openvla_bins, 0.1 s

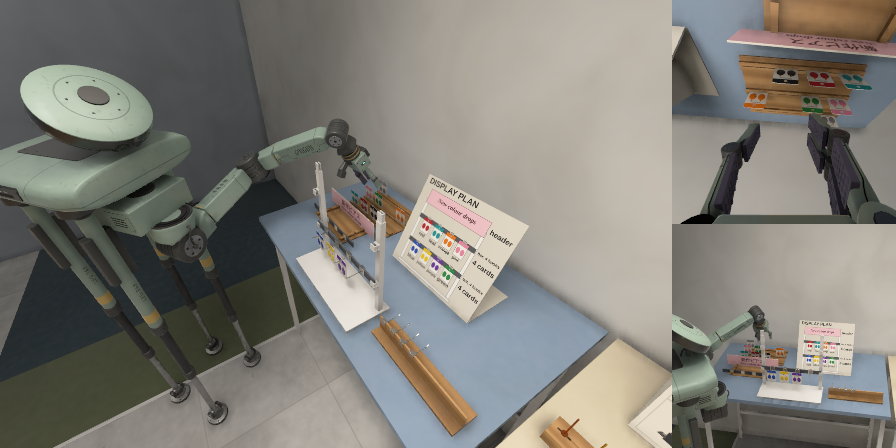R 132 -160 1123, 52 51 68, -53 -44 73, 60. Base. Camera 747, -7 -80 -60

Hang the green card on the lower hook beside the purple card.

128 130 147 132 131 127 128 128 128 128
